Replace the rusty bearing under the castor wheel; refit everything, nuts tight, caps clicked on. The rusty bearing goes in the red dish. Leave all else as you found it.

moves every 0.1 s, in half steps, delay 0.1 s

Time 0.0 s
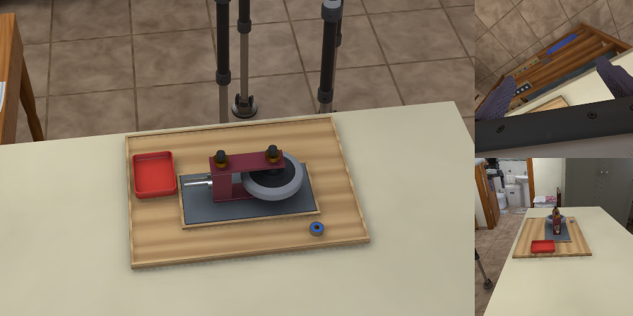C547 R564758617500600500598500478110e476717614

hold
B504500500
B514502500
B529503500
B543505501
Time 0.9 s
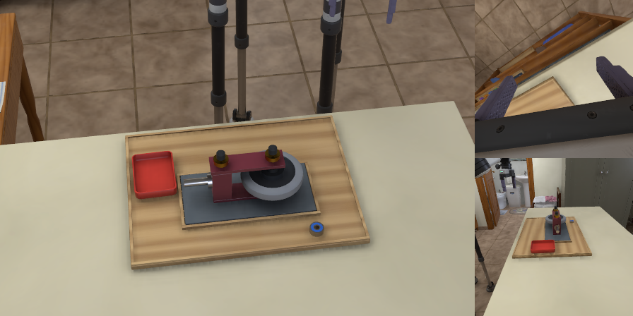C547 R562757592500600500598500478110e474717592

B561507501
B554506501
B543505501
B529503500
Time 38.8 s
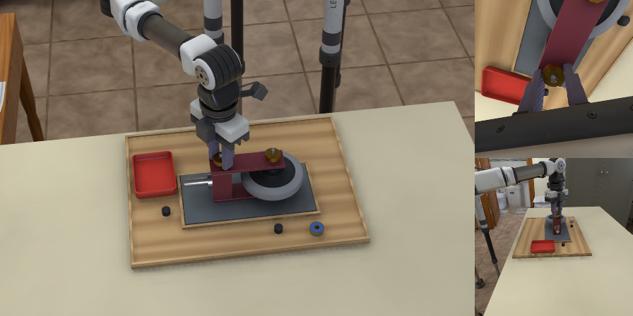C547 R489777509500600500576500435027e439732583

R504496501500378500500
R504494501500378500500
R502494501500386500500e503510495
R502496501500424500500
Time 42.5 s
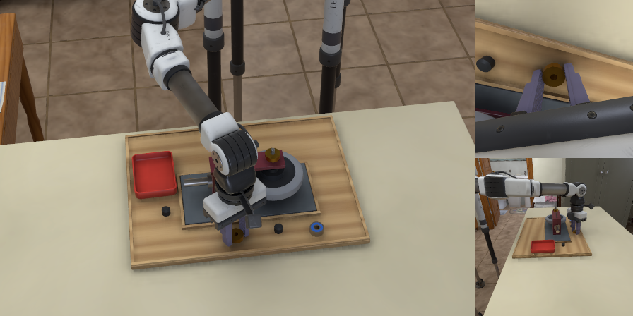C547 R496804483501600501419501442036e456737564

hold
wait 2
R500484500
R500464500500504500500
R503442503498528500500
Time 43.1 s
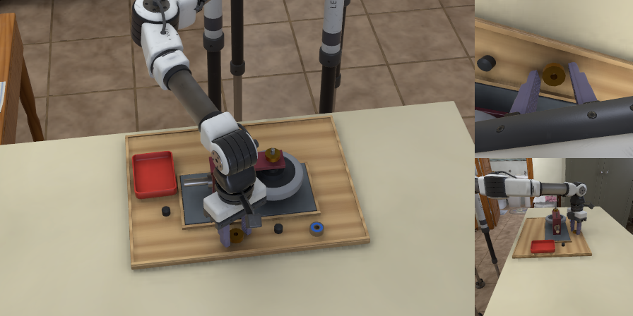C547 R496803483501600501419501442040e456736564

R507430511500556500500
R514424523500584500500
R521424534500602500500
R530430546500612498500
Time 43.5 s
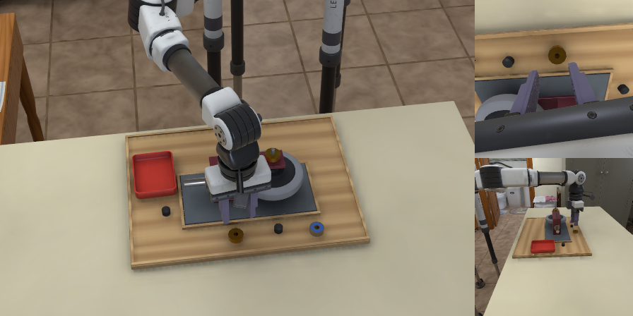C547 R498789486500600500402500480040e455729566

R535434553500614498500
R537442559502614500500
R539448561502614500500
R540458562500616498500e492456527
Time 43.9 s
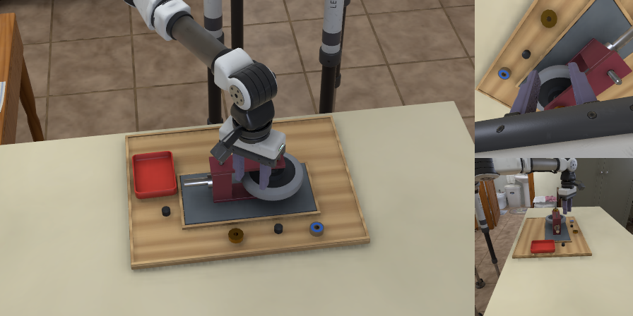C547 R504776497500600500416500555040e453718571

R540464562500616498500e487476524
R534476556501614498500e487498513
R529484544501612498500e491504506
R520496530502598500500e497496505
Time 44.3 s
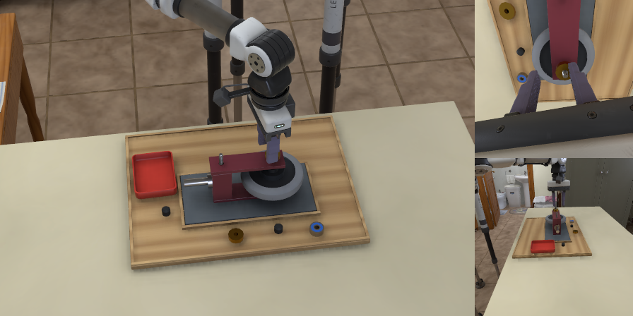C547 R512769509501600500480500598040e451712576

R512502518500578500500e501488506
R504504507500546500500
R501502504
hold
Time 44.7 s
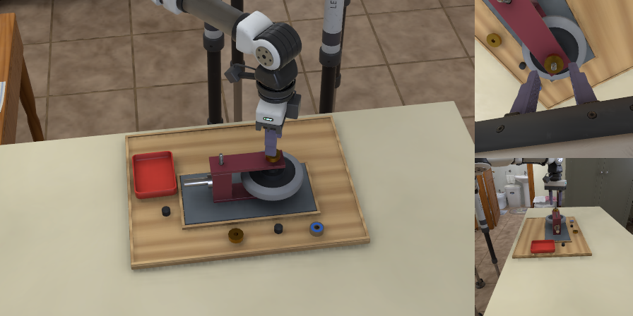C547 R514769512500600500526500597040e450710577

hold
hold
R500514500
R500528500
R500538500
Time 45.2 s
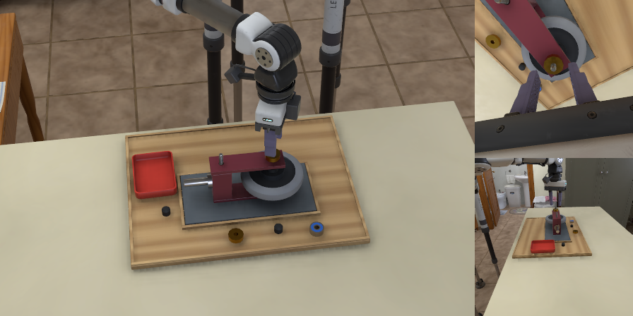C547 R514771512500600500526500597040e450710577

R500536500
R500528500
R500518500
R500508500
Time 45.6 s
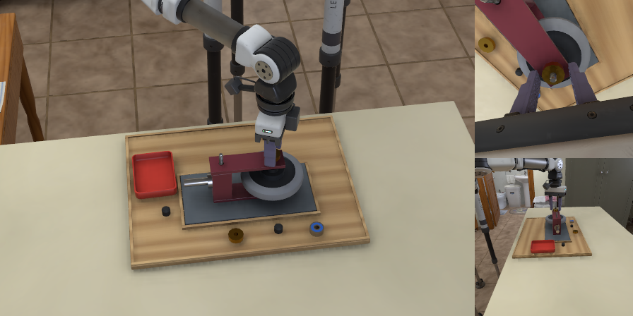C547 R514777512500600500526500597040e450713576

hold
hold
R500500500500502500460
hold
hold
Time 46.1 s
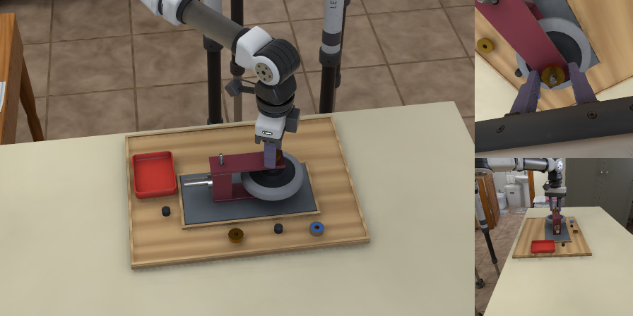C547 R514778512500600500526500596039e450714576

hold
hold
hold
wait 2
R500500502502480500500
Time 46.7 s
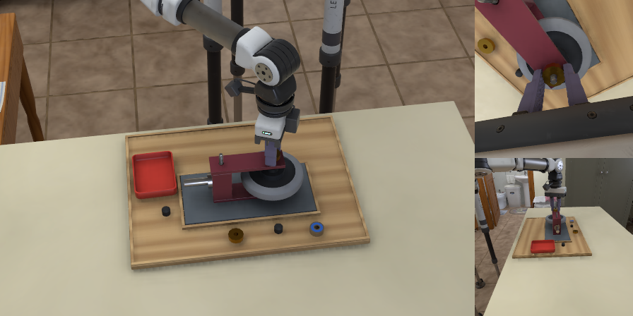C547 R514778512500600500527500596027e450714576

R500500500502456500500
R500500500500420500500
R500500500500394500500
R500500500500380500500
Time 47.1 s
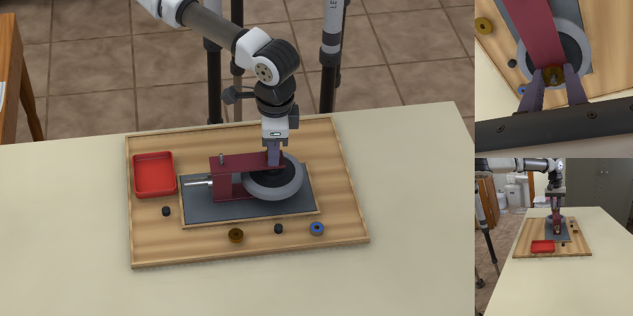C547 R514778512501600500490500599027e449716576

R500500500500378500500
R500500500500378502500e496530493
R500500500500376502500
R502500500500376502500
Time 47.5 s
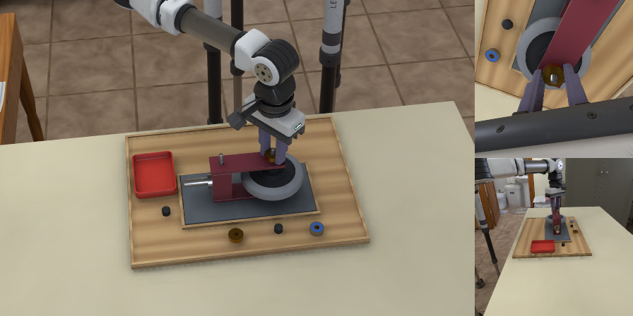C547 R514778512501600500419500559027e448721575

R502500500500378500500
R502500500500378500500
R502500500499378502500
R502500500498376500500
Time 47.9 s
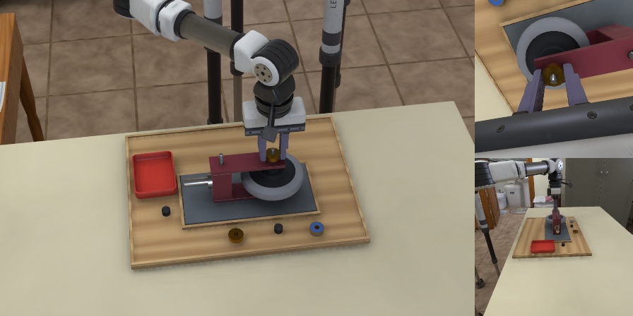C547 R513778512501600501402501479027e447725574

R502500500500376500500
R502500500500376502500
R504500499500378500500e502520493
R504500499500378500500
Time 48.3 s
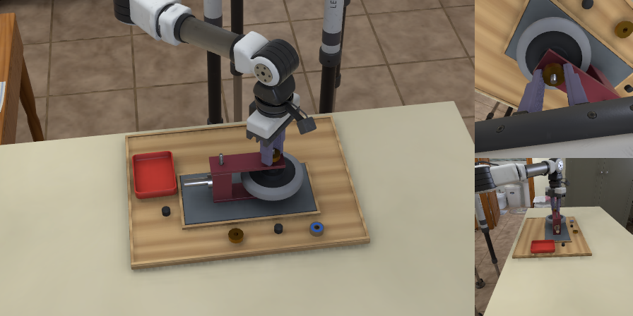C547 R513778512500600501451501413027e447729574

R504500499500378500500
R504500501500376500500
R504500501500376500500
R504500501500376500500
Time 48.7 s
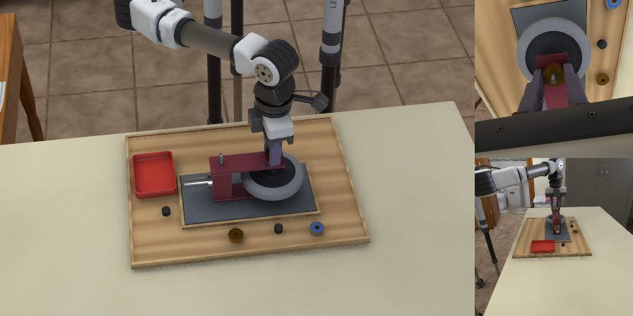C547 R513778512500600501533500406027e447732573

R504500501500378500500
R504500501500378500500e503516495
R504500501500376500500
R504500501500376500500e500482502
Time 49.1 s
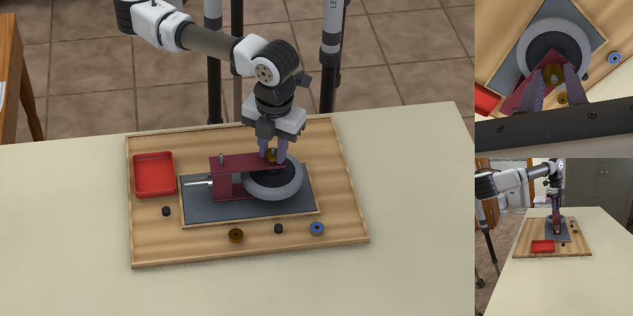C547 R513778512500600501592500461027e447734572

R502500501498376500500
R502500501498378500500
R502500501500386500510
R502500501500424500500
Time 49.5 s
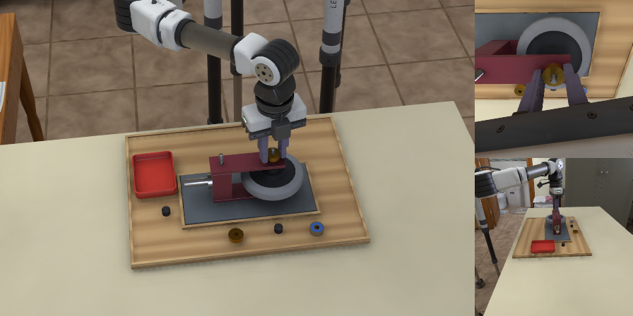C547 R513778512501600500590499543027e447733573

R502500501500466500500
hold
R500500500500508500500
R500500500500550500500
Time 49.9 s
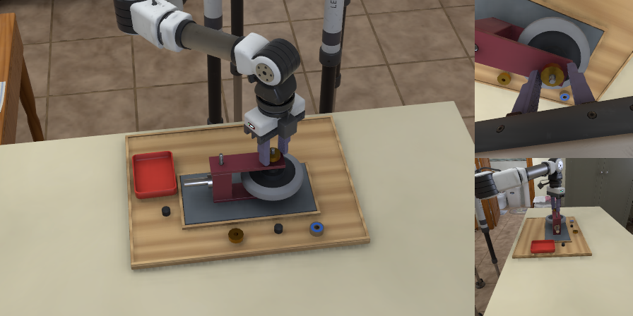C547 R514778512501600500577499564037e447734572

R500500500500592500500
R500500500500618500500
R500500500500624500500
R498500500500626500500
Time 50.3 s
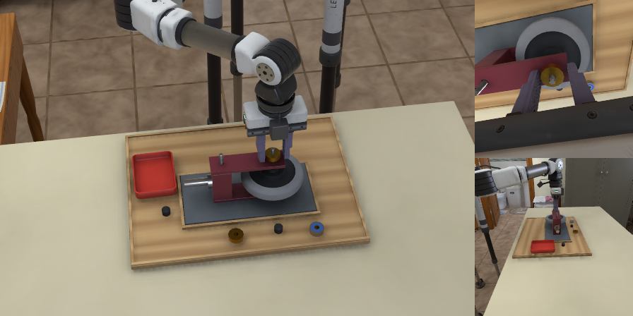C547 R514778512500600500600500507037e447732573

R498500500500624498500
R500500500500624498500
R500500500500624498500
R500500500500624500500
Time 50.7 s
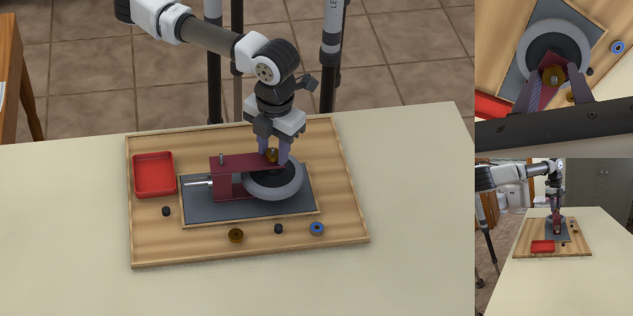C547 R514778512500600500570500429037e447729574

R500500500500624500500
R500500500500624500500
R500500500500624498500
R500500500500624498500e501486504
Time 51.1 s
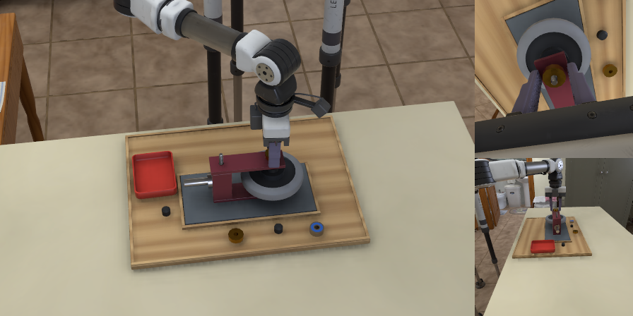C547 R514778512500600500492500400037e448724574

R500498500500624498500
R500500500500624500500
R500500500500624500500
R500500500500624500500
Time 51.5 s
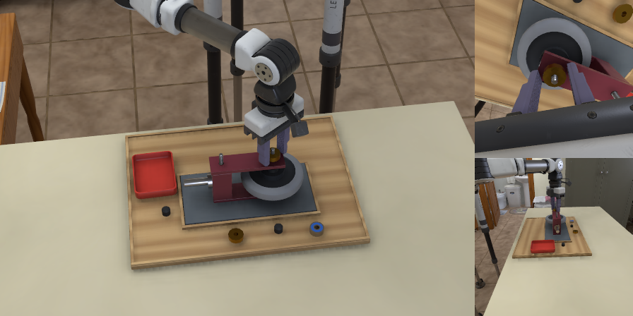C547 R514778512500600500420500440037e448721575

R500500500500626498500
R498500500500626500500
R500500500500624500500
R500498500500624500500e505476505
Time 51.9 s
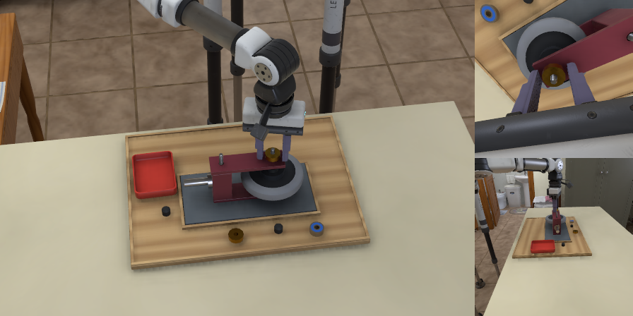C547 R514778512500600500403500522037e449715576

R500500500500616498463e498502500
R500500500500576500500
R500502500500532500500e497512497
hold
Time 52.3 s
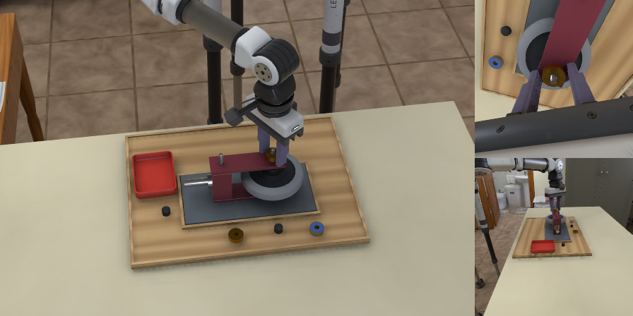C547 R514778512500600500436500577036e450713576

hold
hold
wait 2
R500500500500452500500
R500500500500404500500
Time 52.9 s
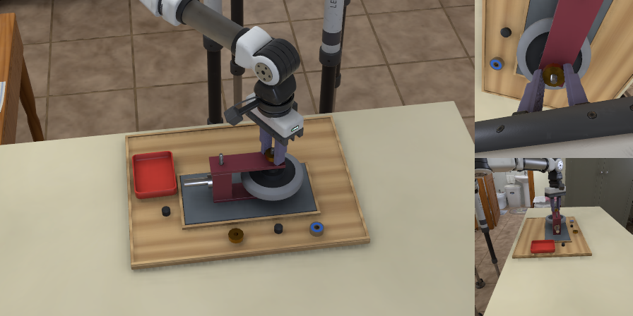C547 R514778512500600500436500576027e449714576

R500500500500378500500
R502500500500378500500
R502500500500376500500
R502500500500376500500
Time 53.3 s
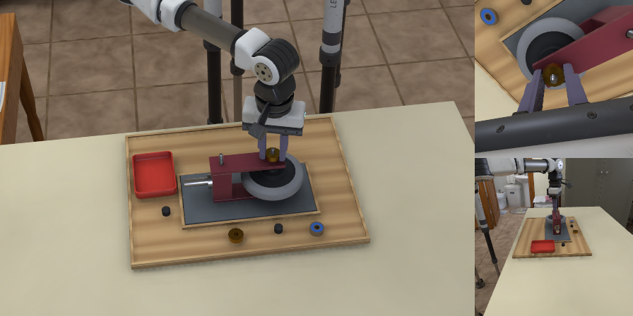C547 R514778512501600500400501505027e448719575

R502500500500374500500
R502500500500376502500
R502500500500376502500e499528494
R502500500500376500500
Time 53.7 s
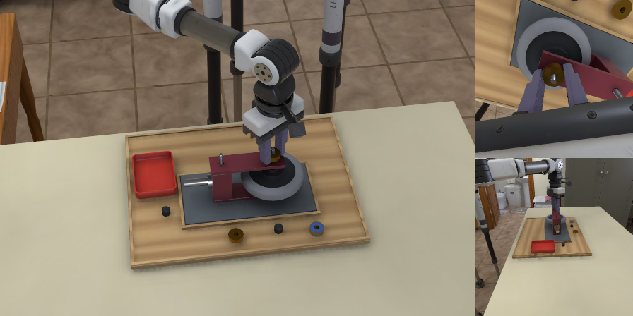C547 R513778512500600501431501428027e448723575

R502500500500374500500
R502500500498374500500
R504500501500376500500
R504500501500376500500
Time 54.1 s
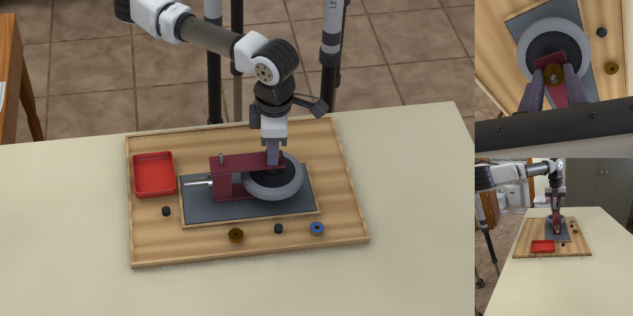C547 R513778512500600501509500400027e447728574

R504500501500374500500
R502500501500374500500
R502500501500376500500
R502500501500376500500
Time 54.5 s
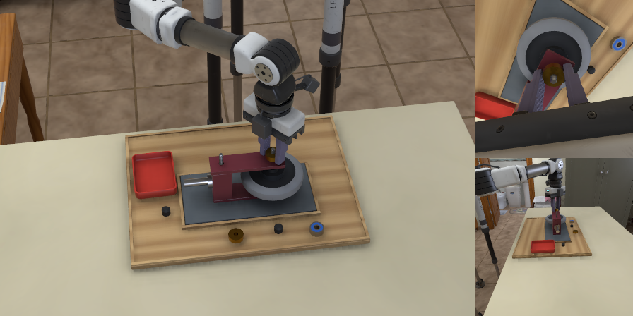C547 R513778512500600501581500442027e447731573

R504500501500376500500
R504500501500374500500
R502500501500374500500
R502500501498382500510
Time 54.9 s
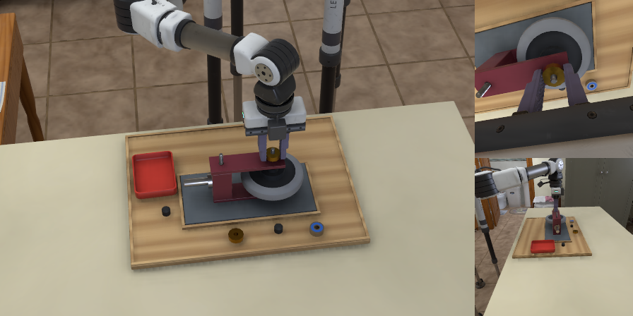C547 R513778512500600501597499523027e448733572

R502500501498424500500
R502500501500468500500
hold
hold
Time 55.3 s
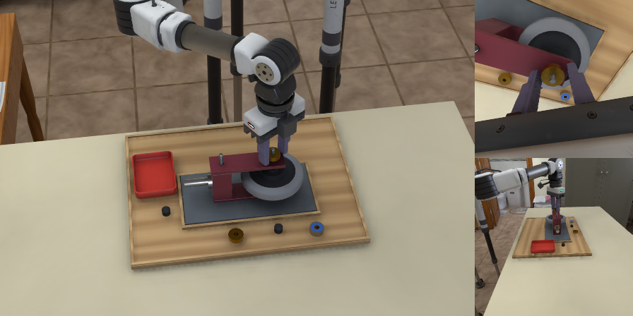C547 R514778512501600500577499564037e448735572

hold
R500500500500508500500
R500500500500548500500e500500500
R500500500500592500500
R500500500500618500500
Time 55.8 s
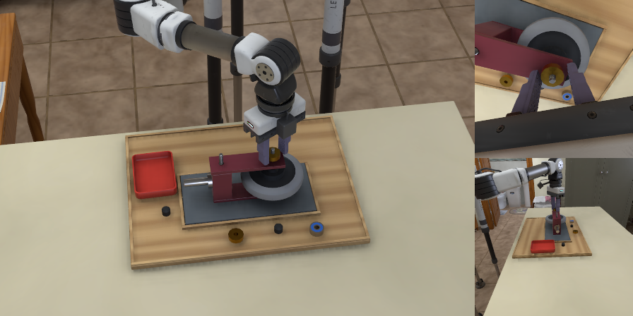C547 R514778512501600500584499554037e448735572

R500500500500622500500
R500500500500624500500
R500500500500624498500e499492502
R500500500500624498500
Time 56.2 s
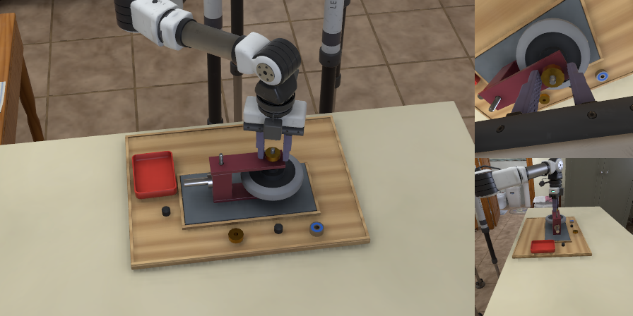C547 R514778512500600500597500475037e448732573

R498500500500624500500
R498500500500626500500
R500498498500626500500
R500500500500624498500
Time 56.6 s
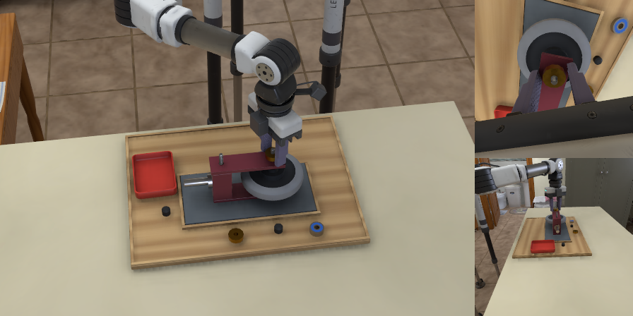C547 R514778512500600500544500410037e447729573

R500500500500624500500
R500500500500624500500
R502500500500624500500
R500500500500624498500e499488504
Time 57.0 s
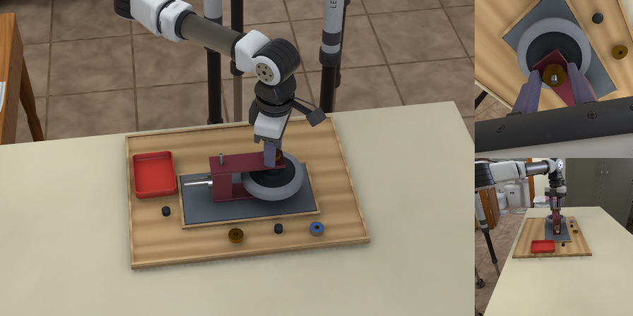C547 R514778512500600500461501408037e448725574

R500500500500624500500
R498500500500624500500
R500500500500624500500
R500500500500624498500
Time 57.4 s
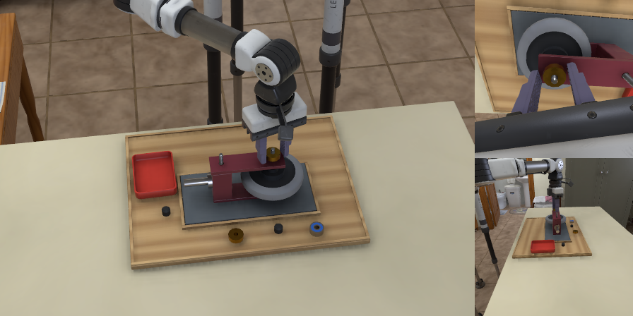C547 R514778512500600501405500469037e448722574

R500500500500624500500
R500500500500624500500
R500500500500616500463
R500498500500578500500
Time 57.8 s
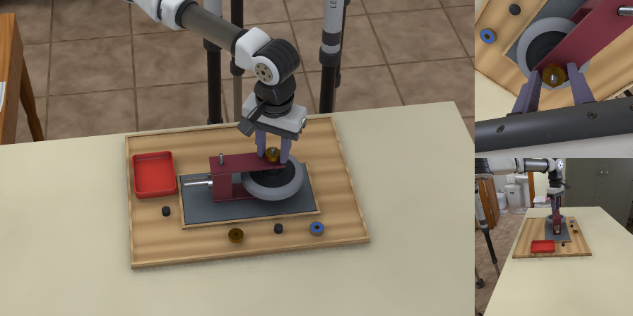C547 R514778512500600500414500551037e449716576

hold
R500500500500506500500
hold
hold
R500500500500452500500
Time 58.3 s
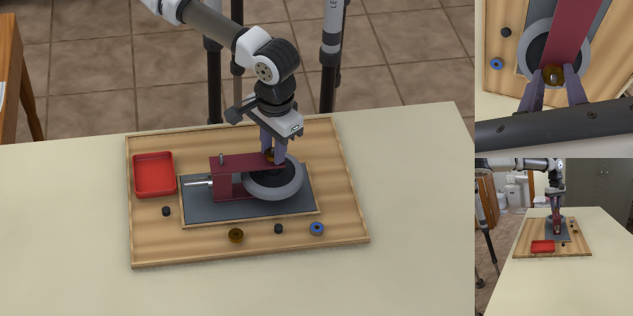C547 R514778512500600500437500578027e450714576

R500500500500404500500
R500500500500378500500
R500500500500376500500
R502500500500376500500
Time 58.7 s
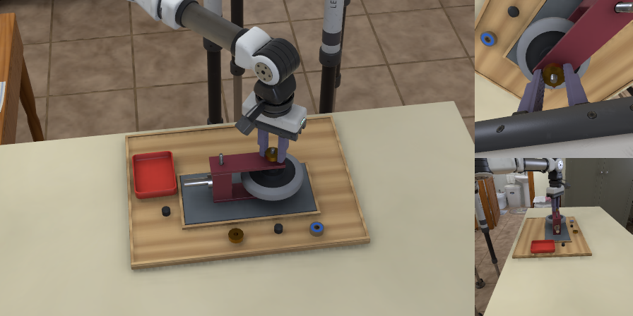C547 R514777512500600500407500536027e449717576

R502500500500376500500
R502500500500376500500e498530492
R502500500500374500500
R502500500500374500500
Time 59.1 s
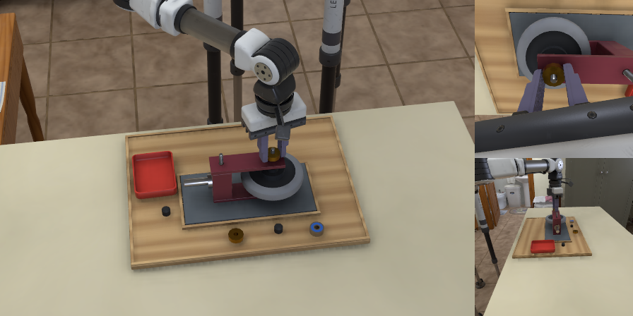C547 R513777512501600501411501454027e448722575

R502500500500376500500
R502500500498376500500
R504500499498376500500
R504500501500374500500
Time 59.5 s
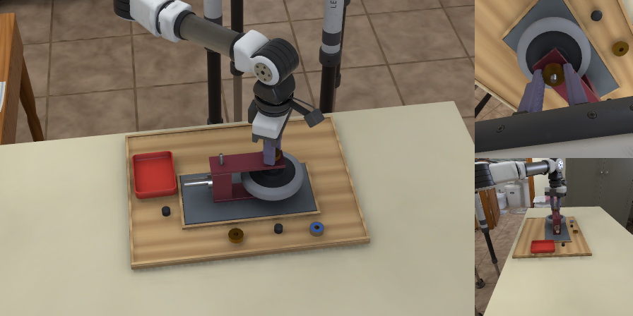C547 R513777512501600501477501403027e447727574

R504500501498374500500
R504500501498374500500
R504500501500376500500
R504500501500376500500
